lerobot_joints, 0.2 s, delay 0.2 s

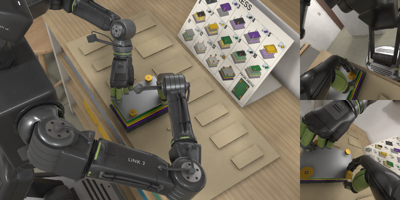R joints 64 39 -79 105 68 -53 1, 450 -48 91, -1 -1 -100, 44 90 -1, 34, tips 15 22 125, 24 71 126, 6 71 126, -10 40 63, -22 39 57. L joints 64 36 -80 108 99 -71 -61, 332 51 91, 0 2 -100, 58 82 1, 33, tips 15 -23 124, 24 -71 125, 6 -71 125, -10 -40 63, -21 -38 57. Torso joints 450. Base. Camera 3 -709 1191, 30 50 -81, 86 -52 0
{"right_j1.pos": 63.8, "right_j2.pos": 39.1, "right_j3.pos": -79.1, "right_j4.pos": 105.5, "right_j5.pos": 68.5, "right_j6.pos": -53.0, "right_j7.pos": 1.1, "right_grip.pos": 35, "right_thumb_x.pos": 14.7, "right_thumb_y.pos": 22.2, "right_thumb_z.pos": 124.5, "right_index_x.pos": 24.0, "right_index_y.pos": 71.0, "right_index_z.pos": 125.7, "right_middle_x.pos": 6.5, "right_middle_y.pos": 71.0, "right_middle_z.pos": 125.7, "right_ring_x.pos": -10.0, "right_ring_y.pos": 40.1, "right_ring_z.pos": 62.6, "right_little_x.pos": -21.7, "right_little_y.pos": 39.3, "right_little_z.pos": 56.9, "left_j1.pos": 63.9, "left_j2.pos": 36.5, "left_j3.pos": -80.2, "left_j4.pos": 107.8, "left_j5.pos": 99.4, "left_j6.pos": -71.1, "left_j7.pos": -60.7, "left_grip.pos": 34, "left_thumb_x.pos": 14.9, "left_thumb_y.pos": -23.1, "left_thumb_z.pos": 124.0, "left_index_x.pos": 23.7, "left_index_y.pos": -71.0, "left_index_z.pos": 125.1, "left_middle_x.pos": 6.1, "left_middle_y.pos": -71.3, "left_middle_z.pos": 125.4, "left_ring_x.pos": -9.9, "left_ring_y.pos": -40.2, "left_ring_z.pos": 63.3, "left_little_x.pos": -21.1, "left_little_y.pos": -38.2, "left_little_z.pos": 57.3, "t1.pos": 449.9, "forward.pos": 0.0, "left.pos": 0.0, "turn_left.pos": 0.0}

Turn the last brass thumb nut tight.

{"right_j1.pos": 66.5, "right_j2.pos": 32.5, "right_j3.pos": -77.7, "right_j4.pos": 88.0, "right_j5.pos": 99.9, "right_j6.pos": -64.5, "right_j7.pos": -53.8, "right_grip.pos": 35, "right_thumb_x.pos": 14.8, "right_thumb_y.pos": 22.4, "right_thumb_z.pos": 124.6, "right_index_x.pos": 23.9, "right_index_y.pos": 71.2, "right_index_z.pos": 125.7, "right_middle_x.pos": 5.9, "right_middle_y.pos": 70.6, "right_middle_z.pos": 125.2, "right_ring_x.pos": -10.0, "right_ring_y.pos": 40.1, "right_ring_z.pos": 65.8, "right_little_x.pos": -21.3, "right_little_y.pos": 39.3, "right_little_z.pos": 59.1, "left_j1.pos": 53.9, "left_j2.pos": 45.4, "left_j3.pos": -74.5, "left_j4.pos": 125.0, "left_j5.pos": 67.5, "left_j6.pos": -58.4, "left_j7.pos": -7.0, "left_grip.pos": 35, "left_thumb_x.pos": 14.8, "left_thumb_y.pos": -22.5, "left_thumb_z.pos": 124.2, "left_index_x.pos": 23.7, "left_index_y.pos": -71.0, "left_index_z.pos": 125.0, "left_middle_x.pos": 6.6, "left_middle_y.pos": -72.0, "left_middle_z.pos": 125.3, "left_ring_x.pos": -9.9, "left_ring_y.pos": -40.1, "left_ring_z.pos": 66.3, "left_little_x.pos": -21.2, "left_little_y.pos": -38.8, "left_little_z.pos": 59.4, "t1.pos": 449.3, "forward.pos": 0.0, "left.pos": 0.0, "turn_left.pos": 0.0}
